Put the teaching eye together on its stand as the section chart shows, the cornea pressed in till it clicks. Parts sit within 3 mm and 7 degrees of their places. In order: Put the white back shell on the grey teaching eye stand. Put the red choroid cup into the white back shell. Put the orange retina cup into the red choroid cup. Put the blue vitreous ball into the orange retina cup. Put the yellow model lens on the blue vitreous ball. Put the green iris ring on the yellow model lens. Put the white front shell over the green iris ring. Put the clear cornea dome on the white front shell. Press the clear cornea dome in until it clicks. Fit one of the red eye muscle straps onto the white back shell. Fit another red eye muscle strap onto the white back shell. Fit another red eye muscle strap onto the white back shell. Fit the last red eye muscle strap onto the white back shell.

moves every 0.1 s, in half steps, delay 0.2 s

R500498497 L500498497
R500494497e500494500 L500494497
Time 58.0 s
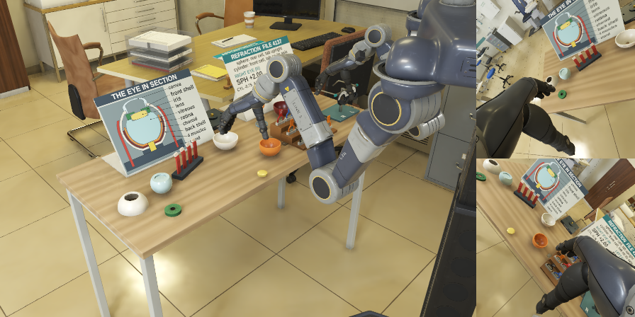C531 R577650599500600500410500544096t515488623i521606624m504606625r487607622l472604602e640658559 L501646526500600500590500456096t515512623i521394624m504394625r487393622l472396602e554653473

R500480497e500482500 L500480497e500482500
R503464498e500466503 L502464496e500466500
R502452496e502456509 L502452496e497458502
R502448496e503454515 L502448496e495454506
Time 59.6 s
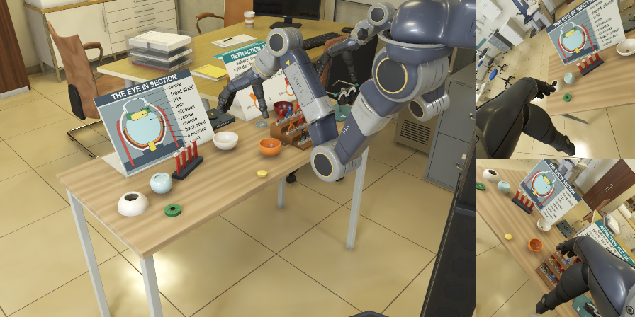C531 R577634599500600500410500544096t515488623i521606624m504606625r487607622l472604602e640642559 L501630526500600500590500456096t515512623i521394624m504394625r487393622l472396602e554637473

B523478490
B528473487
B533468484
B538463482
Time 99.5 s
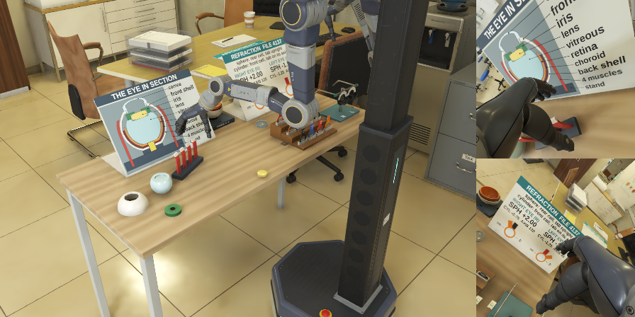C531 R582634711500600500424500565096t515488623i521606624m504606625r487607622l472604602e633642657 L458693620498600498592501462093t515507624i521399625m504399625r488399622l472400605e543647561

L548486589499522498500
L546486590500522500500
L546488590500522500500
L545488588500520500500e484496542
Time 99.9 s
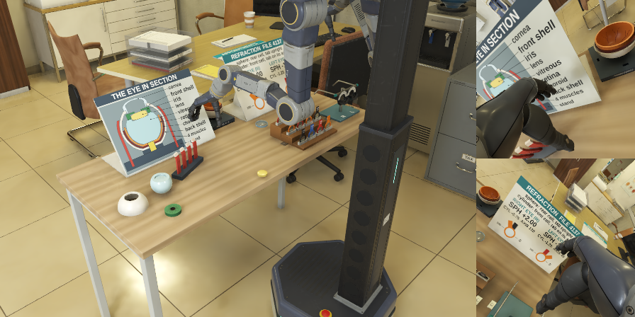C531 R582634711500600500424500565096t515488623i521606624m504606625r487607622l472604602e633642657 L468690641497600497585501447093t515507624i521399625m504399625r488399622l472400605e539646566

L542486591500520500500
L536486593500522500500
L523488595498522501500
L508492596500522500500
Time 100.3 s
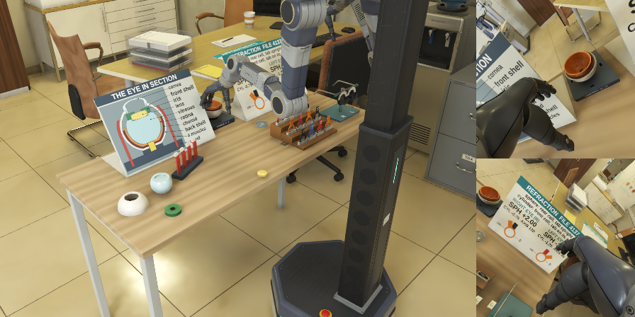C531 R582634711500600500424500565096t515488623i521606624m504606625r487607622l472604602e633642657 L477687661497600497575500434093t515507624i521399625m504399625r488399622l472400605e535645576

L484494593499520498500
L462498587500520500500
L451506576500520500500
L451514558500516500500
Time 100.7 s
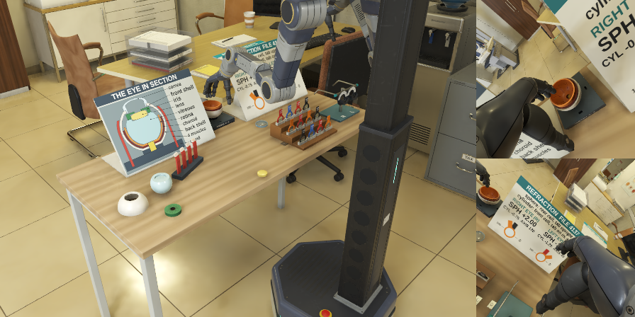C531 R582634711500600500424500565096t515488623i521606624m504606625r487607622l472604602e633642657 L474687683496600496563499423093t515507624i521399625m504399625r488399622l472400605e526638593

L464524536503510500500
L479532518503506500500
L491522504
hold
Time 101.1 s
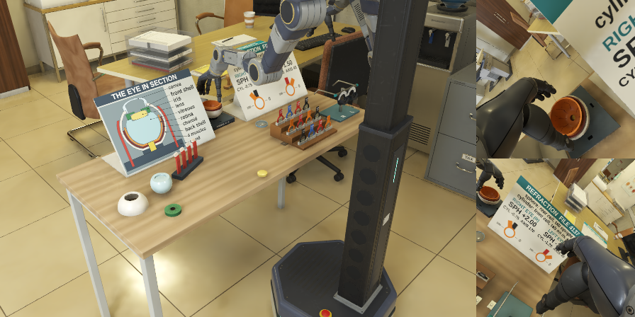C531 R582634711500600500424500565096t515488623i521606624m504606625r487607622l472604602e633642657 L467691692497600495556498417093t515507624i521399625m504399625r488399622l472400605e519630603

L499500496
hold
hold
hold
hold
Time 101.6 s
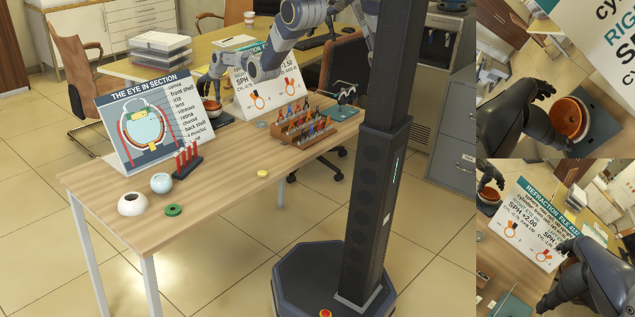C531 R582634711500600500424500565096t515488623i521606624m504606625r487607622l472604602e633642657 L466693693496600496556499417093t515507624i521399625m504399625r488399622l472400605e518628604

L501498494
hold
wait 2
L501512494
L501524494
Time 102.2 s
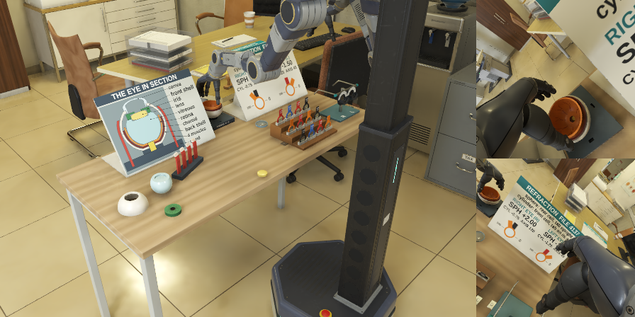C531 R582634711500600500424500565096t515488623i521606624m504606625r487607622l472604602e633642657 L466693693496600496556499417093t515507624i521399625m504399625r488399622l472400605e518628604

L501524494
L501516494
L502508496
hold
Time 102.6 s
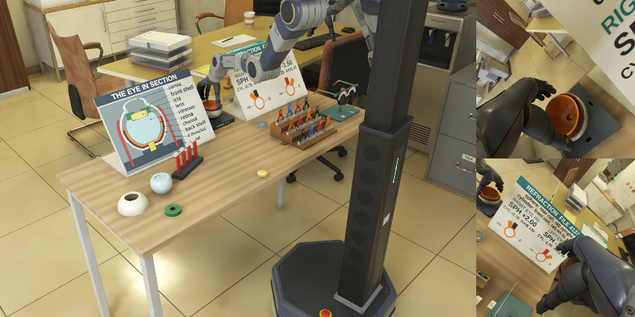C531 R582634711500600500424500565096t515488623i521606624m504606625r487607622l472604602e633642657 L466697692496600496556499417093t515507624i521399625m504399625r488399622l472400605e517628605

hold
hold
Lt500494500i500506500m500505500r500505500l500504502
hold
Lt500495500i500505500m500505500r500505500l500504502
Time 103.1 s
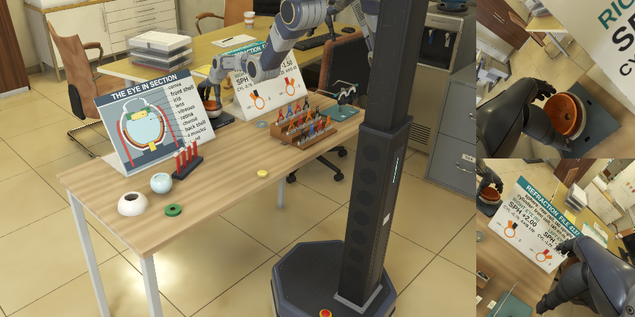C531 R582634711500600500424500565096t515488623i521606624m504606625r487607622l472604602e633642657 L466698692496600496556499417092t515507624i521400625m504399625r488399622l472400605e517628605

Lt500495500i500505500m500505500r500505500l500504502
Lt500495500i500506500m500505500r500505500l500504502
Lt500499500i500501500m500505500r500505500l501504502
Lt500496500i500502500m500501500r500505500l501504501
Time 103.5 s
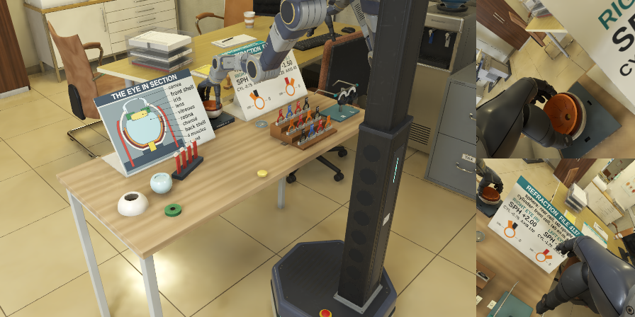C531 R582634711500600500424500565096t515488623i521606624m504606625r487607622l472604602e633642657 L466698692496600496556499417079t515500624i521407625m504406625r488407622l472406608e517628605

Lt500490501i500505501m500501500
Lt500484501i500508501m500502500
Lt500484501i500509501m500504500
Li499510500m500505500
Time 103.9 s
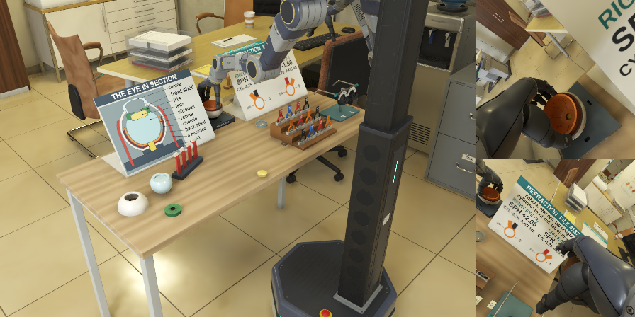C531 R582634711500600500424500565096t515488623i521606624m504606625r487607622l472604602e633642657 L466698692496600496556499417077t515498625i521407625m504406625r488412622l473411609e517628605

Lm500506500
hold
Lm500505500
hold
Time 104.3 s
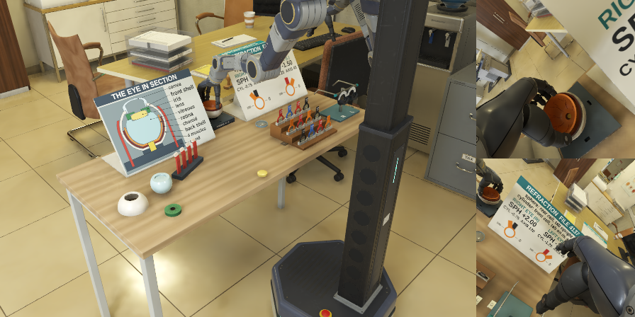C531 R582634711500600500424500565096t515488623i521606624m504606625r487607622l472604602e633642657 L466698692496600496556499417076t515498625i521407625m504407625r488412622l473411609e517628605

hold
L502498499498500497500
hold
L500500497
L500502497
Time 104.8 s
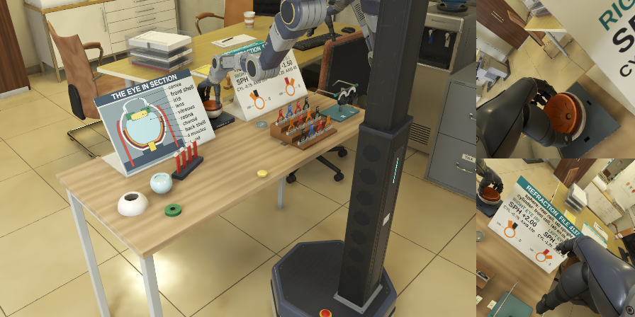C531 R582634711500600500424500565096t515488623i521606624m504606625r487607622l472604602e633642657 L466698692498600495556497417076t515498625i521408625m504407625r488412622l473411609e517627605

hold
hold
Lt501489500i500507501m500504500
Lt500496500i500502500m500501500
Lt500501500i500499500m500499500r500499500l500499500
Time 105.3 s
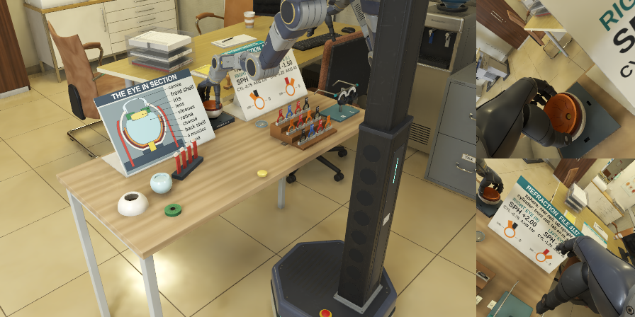C531 R582634711500600500424500565096t515488623i521606624m504606625r487607622l472604602e633642657 L466698692497600495556498417076t515498625i521408625m504407625r488412622l473411609e517626606

Lt500502500i500498500m500498500r500497500
Lt500503500i500497500m500497500r500496500l500498499
Lt500504500i500496500m500495500r500495500l500496498
Lt500505500i500493500m500494500r500490500l500490496
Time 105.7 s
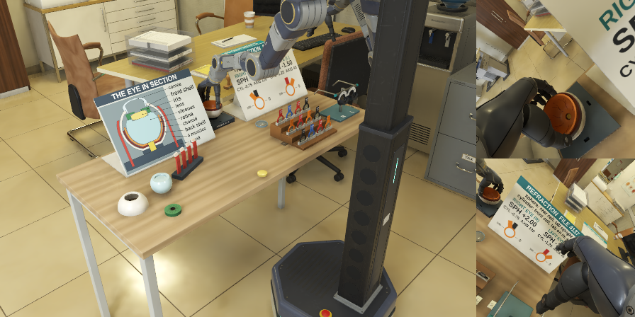C531 R582634711500600500424500565096t515488623i521606624m504606625r487607622l472604602e633642657 L466699692497600495556497417080t515500624i521405625m504405625r488410622l473410609e517627606

Lm500495500l500493498
Li500498500m500499500l500496498
L500496497i500502500l500498499
hold
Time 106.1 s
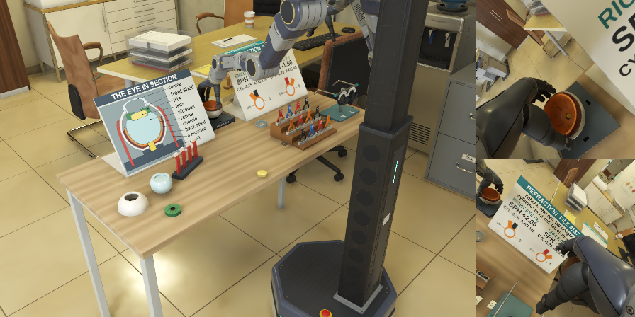C531 R582634711500600500424500565096t515488623i521606624m504606625r487607622l472604602e633642657 L466699692498600495556497417092t515506624i521398625m504399625r488401622l473402605e517626606

Lm500501500
hold
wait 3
L500478497
L505458494
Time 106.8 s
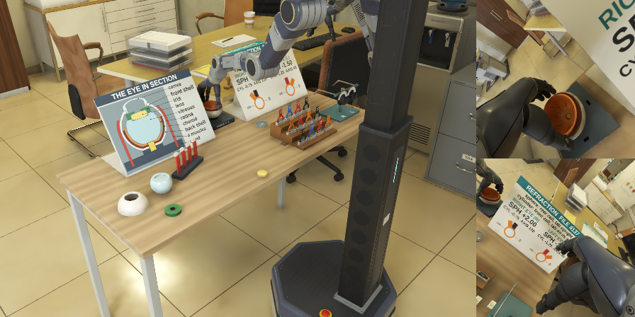C531 R582634711500600500424500565096t515488623i521606624m504606625r487607622l472604602e633642657 L466699692498600495556497417091t515506624i521400625m504400625r488400622l473400604e517627606

L519452479502494499500
L536456461502488499500
L552470439500484500500
L559488422500480500500
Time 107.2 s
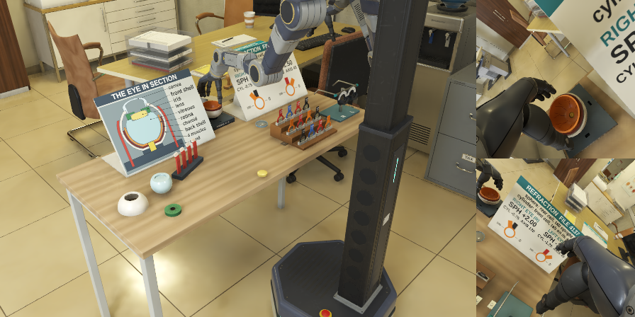C531 R582634711500600500424500565096t515488623i521606624m504606625r487607622l472604602e633642657 L469691690498600496559498419091t515506624i521400625m504400625r488400622l473400604e519631602

L541500408500478500500
L517504398500478500500
L492506394500478500500
L473506396500478500500
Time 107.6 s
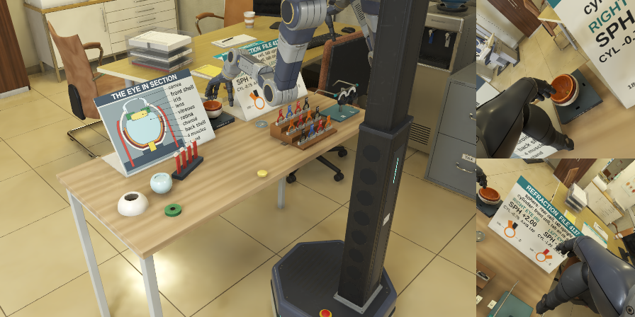C531 R582634711500600500424500565096t515488623i521606624m504606625r487607622l472604602e633642657 L479688670498600496571499430091t515506624i521400625m504400625r488400622l473400604e532643582

L461506400499478498500
L455506402499478498500
L455506404500478500500
L455504404501478502500
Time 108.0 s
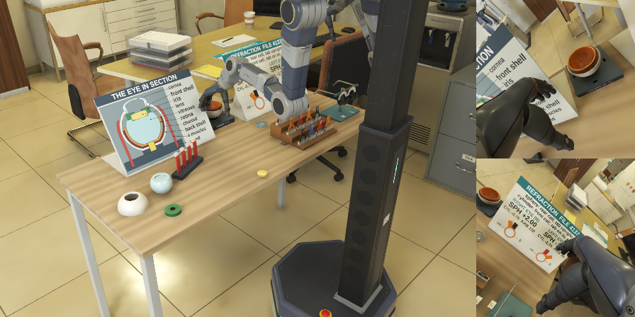C531 R582634711500600500424500565096t515488623i521606624m504606625r487607622l472604602e633642657 L471689648499600496582499443091t515506624i521400625m504400625r488400622l473400604e538646570

L452504404501478502500
L452504404500478500500
L455504404502478499500
L455506404503478500500
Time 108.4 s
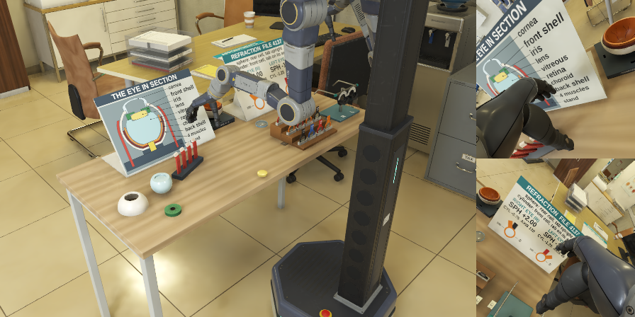C531 R582634711500600500424500565096t515488623i521606624m504606625r487607622l472604602e633642657 L462690629499600497590500456091t515506624i521400625m504400625r488400622l473400604e541647564

L455506404501480502500
L455504404500480500500
L453502406500478500500
L453504406500478500500
